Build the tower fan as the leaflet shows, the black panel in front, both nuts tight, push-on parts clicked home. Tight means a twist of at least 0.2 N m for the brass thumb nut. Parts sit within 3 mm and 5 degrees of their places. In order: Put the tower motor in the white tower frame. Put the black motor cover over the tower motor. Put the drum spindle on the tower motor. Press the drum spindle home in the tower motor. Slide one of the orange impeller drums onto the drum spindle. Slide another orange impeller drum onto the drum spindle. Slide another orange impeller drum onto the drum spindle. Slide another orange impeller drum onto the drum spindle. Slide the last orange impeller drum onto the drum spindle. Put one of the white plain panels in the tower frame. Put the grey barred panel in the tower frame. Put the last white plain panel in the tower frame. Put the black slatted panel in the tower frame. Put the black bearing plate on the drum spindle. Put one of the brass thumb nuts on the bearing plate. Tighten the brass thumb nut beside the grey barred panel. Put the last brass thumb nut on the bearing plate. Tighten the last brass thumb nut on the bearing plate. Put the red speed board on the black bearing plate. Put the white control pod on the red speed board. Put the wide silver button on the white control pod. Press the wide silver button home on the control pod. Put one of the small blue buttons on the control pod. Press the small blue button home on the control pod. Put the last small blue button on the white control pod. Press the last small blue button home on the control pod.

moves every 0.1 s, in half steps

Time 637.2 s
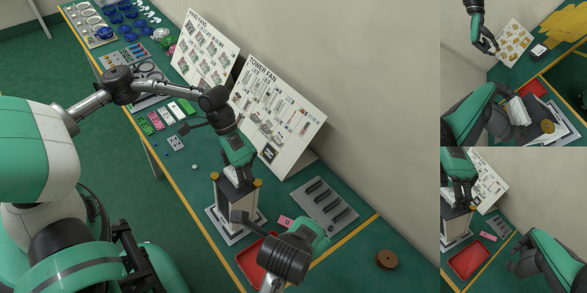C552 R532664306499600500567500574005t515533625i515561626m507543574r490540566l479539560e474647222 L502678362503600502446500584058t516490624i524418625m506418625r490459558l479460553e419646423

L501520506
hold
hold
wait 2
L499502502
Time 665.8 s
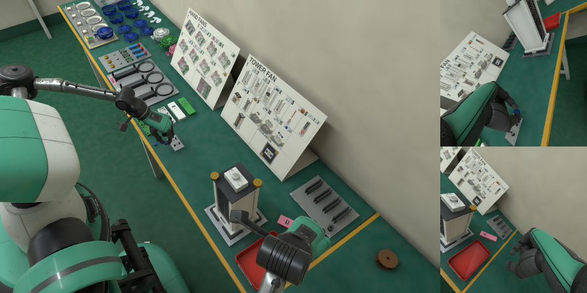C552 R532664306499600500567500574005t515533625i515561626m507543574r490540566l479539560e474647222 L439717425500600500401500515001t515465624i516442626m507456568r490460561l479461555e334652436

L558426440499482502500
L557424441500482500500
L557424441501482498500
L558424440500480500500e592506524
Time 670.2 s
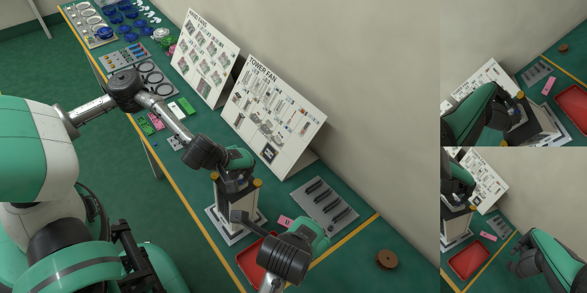C552 R532664306499600500567500574005t515533625i515561626m507543574r490540566l479539560e474646222 L505679358500600500416500446001t516465624i516442626m507456568r490460561l479461555e429640409

hold
hold
hold
L499500502t501494498i501506498
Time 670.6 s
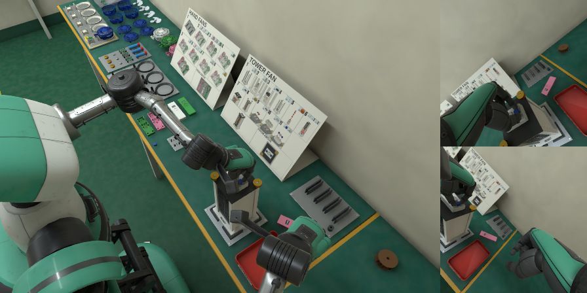C552 R532664306499600500567500574005t515533625i515561626m507543574r490540566l479539560e474646222 L505679358500600500416500446001t516465624i516442626m507456568r490460561l479461555e429641409

L499498502t500498499i500502499
Lt500501500i500499500
L500496500t500501500i500499500
L498492499t500502500i500498500
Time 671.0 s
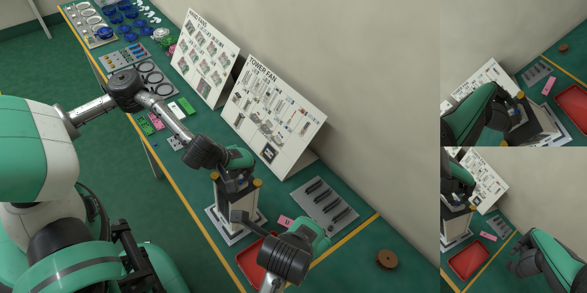C552 R532664306499600500567500574005t515533625i515561626m507543574r490540566l479539560e474646222 L505679358500600500416500446004t516467624i516441626m507456568r490460561l479461555e429640410

L498490499t500502500i500498500
L494484498t500505500i499494500m500500501r500500501l500500501
L487478494t500505500i499494500m500500502r500500502l500500502
L480484487m500501503r500499503
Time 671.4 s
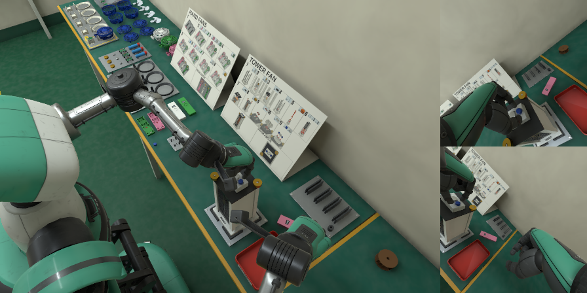C552 R532664306499600500567500574005t515533625i515561626m507543574r490540566l479539560e474646222 L504676358500600500416500446011t516471624i515436626m507456569r490460562l479461556e429639410

L476494485m499501503r500499503l500500502
L485500490501500503500m499500502r500500502
Lm500500502r500500502l500500502
L500500500m500499502
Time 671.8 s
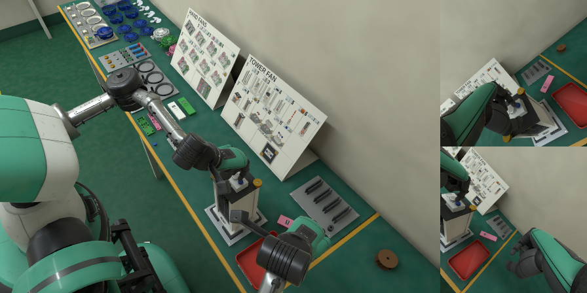C552 R532664306499600500567500574005t515533625i515561626m507543574r490540566l479539560e474646222 L501675355499600500416499446013t515473624i515434626m506457573r490460565l478461558e429639409

Ll501500502
hold
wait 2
L500500500499500497500
L502504501
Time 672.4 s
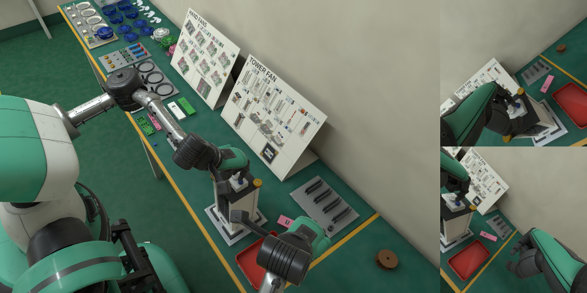C552 R532664306499600500567500574005t515533625i515561626m507543574r490540566l479539560e474646222 L501675355500600500416500446013t515473624i515433626m506456574r490459566l479461560e429639409

L502508501
L500510500
L497510501
L496508502
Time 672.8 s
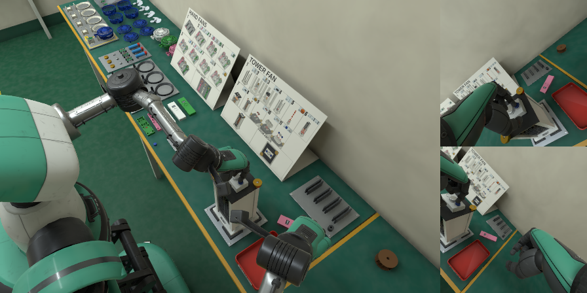C552 R532664306499600500567500574005t515533625i515561626m507543574r490540566l479539560e474646222 L501677356500600500416500446013t515473624i515434626m506456574r490459566l479461560e429640410

L496510502
L497514501
L497518501
L497522501
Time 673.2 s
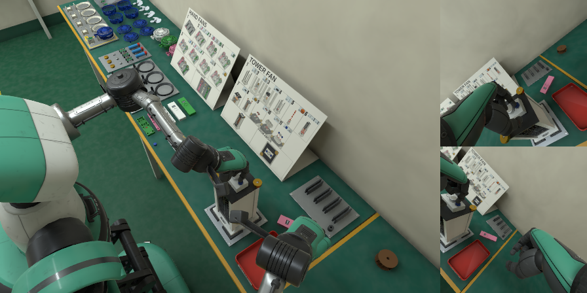C552 R532664306500600500567500574005t515533625i515561626m507543574r490540566l479539560e474646222 L501678356502600500416501446013t515473624i515434626m506456574r490459566l479461560e428640410

L502500501500500500500
L499500502501500503500
Li500500499
hold
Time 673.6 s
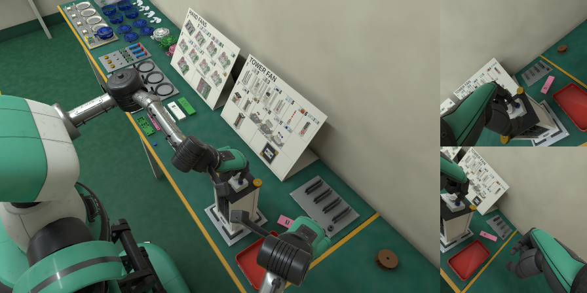C552 R532664306499600500567501574005t515533625i515561626m507543574r490540566l479539560e474647222 L501678356502600500416502446013t515473624i515434625m506456574r490459566l479461560e428640410

L498500499499500502500
hold
Li500500501
L493482507
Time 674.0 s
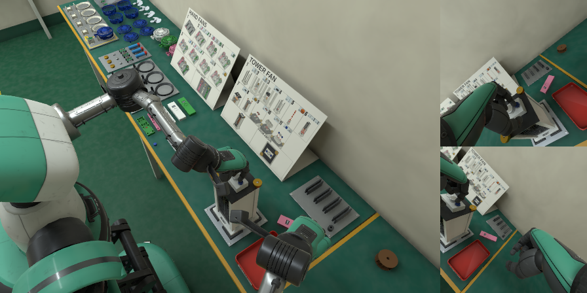C552 R532664306499600500567500574005t515533625i515561626m507543574r490540566l479539560e474646222 L501678356501600500416501446013t515473624i515434625m506456574r490459566l479461560e428641410

L484456518499502502500
L466452538499506502500
L447468561500510500500
L435484575500510500500e431500577
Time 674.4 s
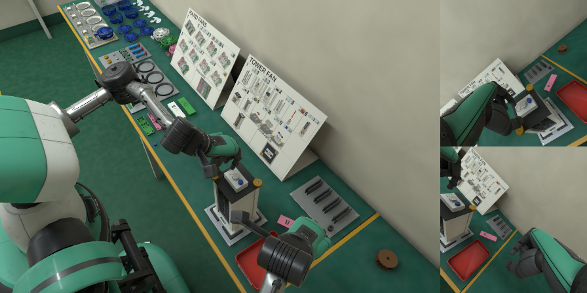C552 R532664306499600500567500574005t515533625i515561626m507543574r490540566l479539560e474646222 L494670363501600500414500449013t515473624i515433626m506456574r490459566l479461560e422639419

L432494580502510501500
L433504578502512501500
L434518576501512503500
L435532575499512502500
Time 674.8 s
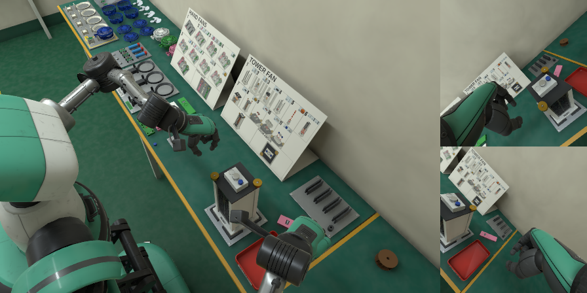C552 R532664306499600500567500574005t515533625i515561626m507543574r490540566l479539560e474646222 L479671380501600500410501457013t515473624i515433626m506456574r490459566l479461560e404642434

L439542573499512502500
L441550569501510503500e396528540
L442554567502510501500e391522529
L443556566502512501500
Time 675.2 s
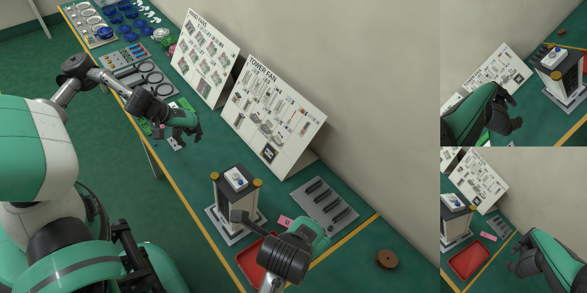C552 R532664306499600500567500574005t515533625i515561626m507543574r490540566l479539560e474646222 L466681395500600500407500464013t515473624i515433626m506456574r490459566l479461560e381649443

L443556566499512502500
L443556566499510502500
L442556567500510500500
L442556567500510500500
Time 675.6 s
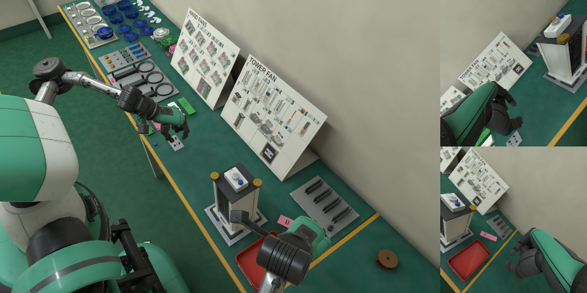C552 R532664306499600500567500574005t515533625i515561626m507543574r490540566l479539560e474646222 L454693409500600500404500472013t515473624i515433626m506456574r490459566l479461560e355652443

L443554566502512501500
L443556566502512501500
L443556566500510500500
L442556567500510500500
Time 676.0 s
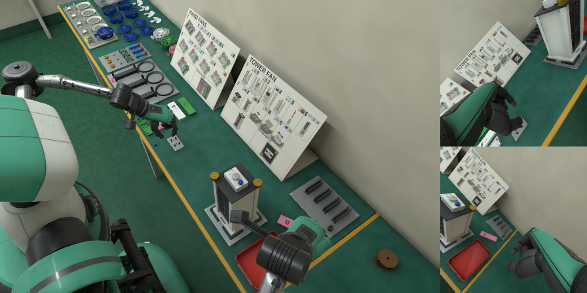C552 R532664306499600500567500574005t515533625i515561626m507543574r490540566l479539560e474646222 L441705423500600500402500481013t515473624i515433626m506456574r490459566l479461560e335650437

L442556567499512502500
L443556566499512502500
L443556566500510500500e461492475
L443556566500510500500
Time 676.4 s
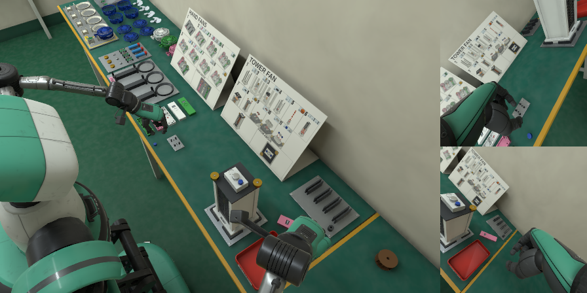C552 R532664306499600500567500574005t515533625i515561626m507543574r490540566l479539560e474646222 L429718437499600500401499489013t515473624i515433626m506456574r490459566l479461560e324647431

L445554562500510500500
L457554548502508501500
L475552527502506501500
L491538511
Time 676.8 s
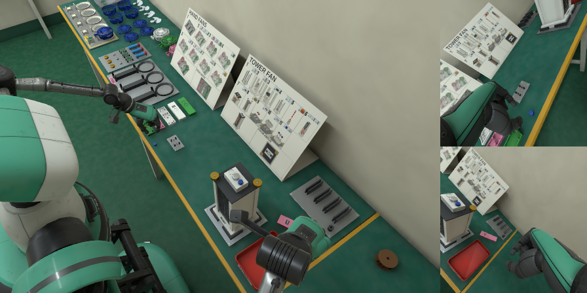C552 R532664306500600500567500574005t515533625i515561626m507543574r490540566l479539560e474646222 L420729448499600500400499495013t515473624i515433626m506456574r490459566l479461560e322647429

hold
L500502500
hold
hold
hold
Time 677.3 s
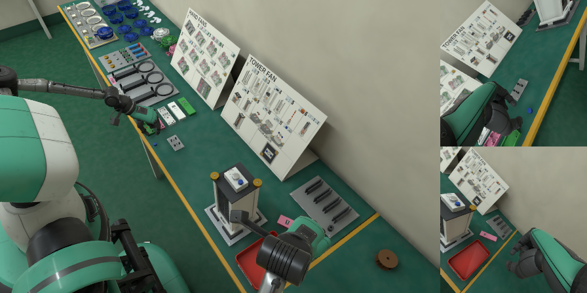C552 R532664306499600500567500574005t515533625i515561626m507543574r490540566l479539560e474646222 L419731448499600500400499495013t515473624i515433626m506456574r490459566l479461560e323647430

Re505514503 L503522488e502512501
L506542475499500497500
L507548478
L503538488
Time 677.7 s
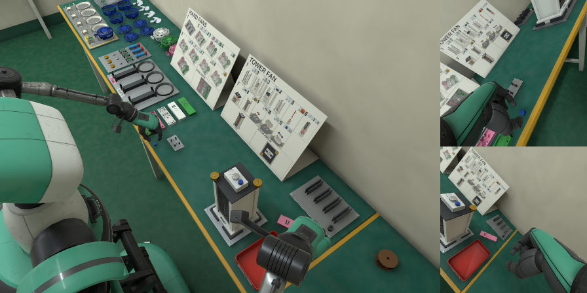C552 R532664306500600500567500574005t515533625i515561626m507543574r490540566l479539560e474648222 L420738444500600500400500495013t515473624i515433626m506456574r490459566l479461560e324649431

L500526493
hold
hold
hold
L500502500
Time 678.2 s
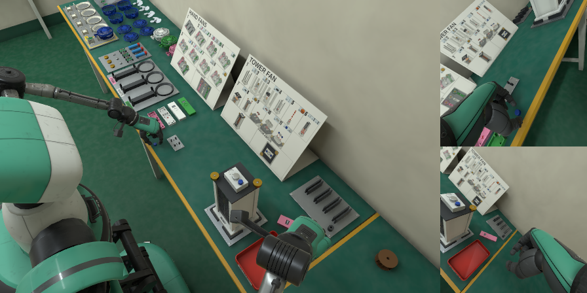C552 R532664306499600500567500574005t515533625i515561626m507543574r490540566l479539560e474648222 L420742444500600500400500495013t515473624i515433626m506456574r490459566l479461560e326650432

L499506502
L499510502
L500512500
L500500500
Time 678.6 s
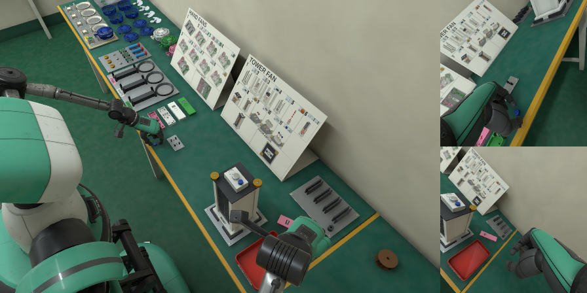C552 R532664306499600500567500574005t515533625i515561626m507543574r490540566l479539560e474648222 L421743444500600500400500495013t515473624i515434626m506456574r490459566l479461560e326651432

Lt499499500
hold
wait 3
Li499501500
L498500499t500495500i500506500
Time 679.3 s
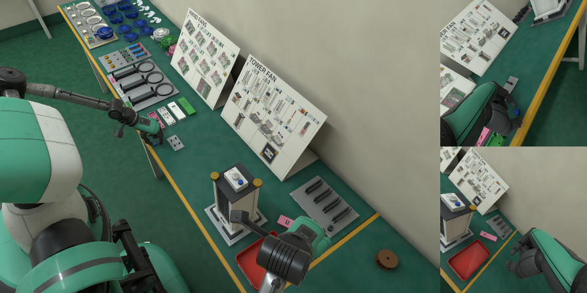C552 R532664306499600500567500574005t515533625i515561626m507543574r490540566l479539560e474648222 L420743444500600500400500495012t515472624i515434626m506456574r490459566l479461560e326651432

hold
Li501507500
Lt500496500i501507500
Lt500496500i501507500
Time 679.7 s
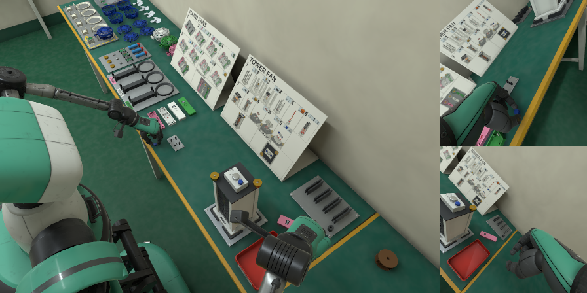C552 R532664306499600500567500574005t515533625i515561626m507543574r490540566l479539560e474648222 L420743444500600500400500495004t515467624i516441627m506456574r490459566l479461560e326651432

Lt500496500i501507499
Lt501497499i501507498l500500499
Lt501493497i501510496m500500497r500500497l500500498
Ll500500497
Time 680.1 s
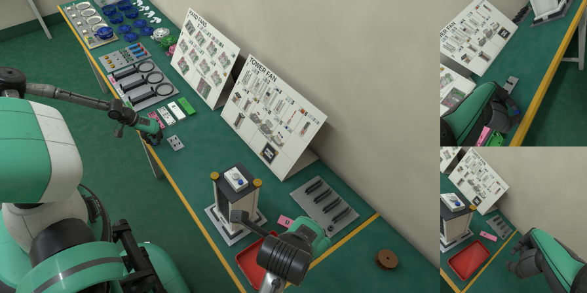C552 R532664306499600500567500574005t515533625i515561626m507543574r490540566l479539560e474648222 L420743444500600500400500495003t515467624i516443626m506456572r490459564l479461558e326651432

Li501508497m500500497r500500497
Lt501493498i501507498m500500497r500500497l501499497
Lm500500497
Lr500500498
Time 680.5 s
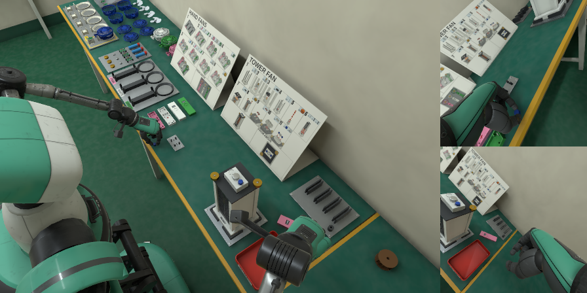C552 R532664306499600500567500574005t515533625i515561626m507543574r490540566l479539560e474648222 L420743444500600500400500495003t515467624i516443626m506456569r491459561l479460555e326651432

Li501505498l500500499
Lm500500499
hold
hold
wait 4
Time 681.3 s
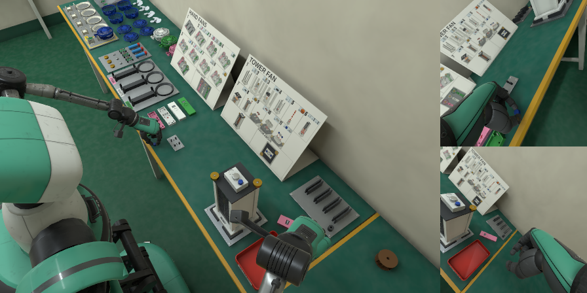C552 R532664306499600500567500574005t515533625i515561626m507543574r490540566l479539560e474648222 L420743444500600500400500495003t515467624i516443626m506456568r491460560l479460554e326651432

hold
L498480499
L498458499
L500440500
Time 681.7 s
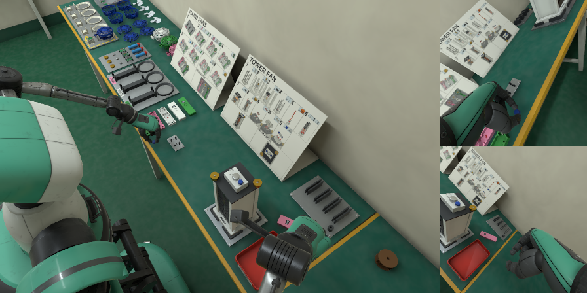C552 R532664306499600500567501574005t515533625i515561626m507543574r490540566l479539560e474648222 L420737444500600500400500495003t515467624i516443626m506456568r491460560l479460554e324649431

L504428498
L519422481499496502500
L539424461499492502500
L556434446500490500500
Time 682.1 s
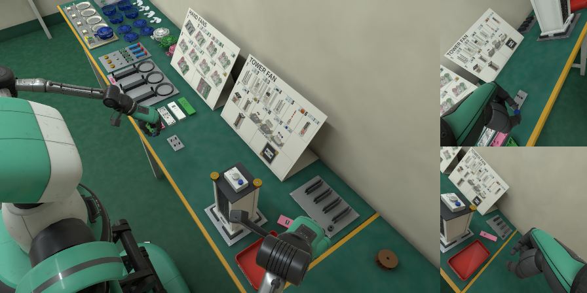C552 R532664306499600500567500574005t515533625i515561626m507543574r490540566l479539560e474648222 L426721438499600500400499491003t515467624i516443626m506456568r491460560l479460554e322647429

L564442437500488500500
L569446433500488500500
L570446431500488500500
L571446431500486500500
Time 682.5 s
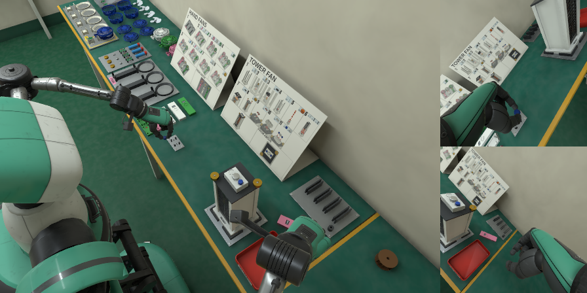C552 R532664306499600500567500574005t515533625i515561626m507543574r490540566l479539560e474648222 L441709424499600500402499482003t515467624i516443626m506456568r491460560l479460554e332651436

L568446432500486500500
L569446430498488499500e604520534
L569446430498488499500e612510529
L568446432500488500500
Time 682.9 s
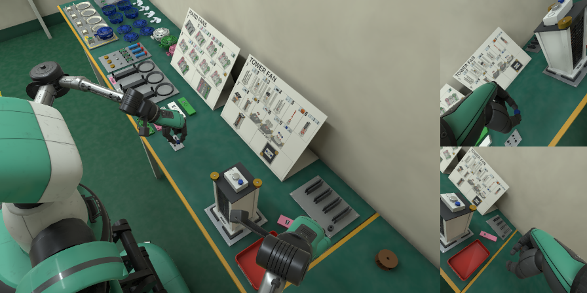C552 R532664306500600500567501574005t515533625i515561626m507543574r490540566l479539560e474648222 L456698409499600500404499473003t515467624i516443626m506456568r491460560l479460554e354656443

L568446432500488500500
L571444431500488500500
L569446430500488500500
L567446429501488498500
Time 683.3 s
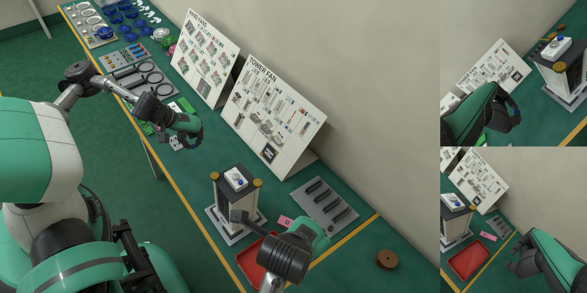C552 R532664306500600500567501574005t515533625i515561626m507543574r490540566l479539560e474648222 L471686395499600500407499464003t515467624i516443626m506456568r491460560l479460554e382655443

L566446431501488498500e618468462
L568446432500488500500e609460453
L568446432500488500500
L566448431500488500500
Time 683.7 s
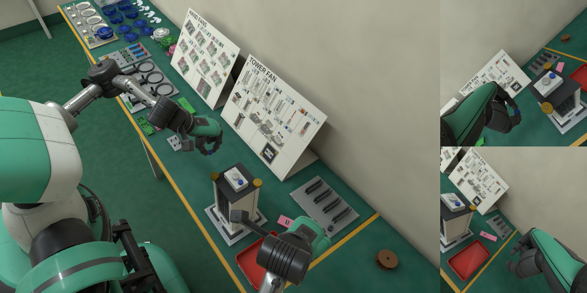C552 R532664306499600500567501574005t515533625i515561626m507543574r490540566l479539560e474648222 L486675380499600500411499455003t515467624i516443626m506456568r491460560l479460554e407648433

L566450431500488500500
L563466436499486497500
L555488445499486497500e555468438
L532520468501490498500e526476467
